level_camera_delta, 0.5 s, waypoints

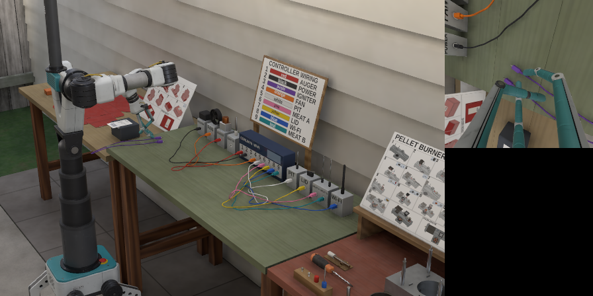R -346 1279 3134, 42 91 9, -88 42 -20, 47, tips 0 53 154, 16 8 200, -16 8 199. Base. Camera 1330, 0 40 92, 100 0 0

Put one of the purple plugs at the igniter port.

R521515506500500500501t500500500i500500500m500500500
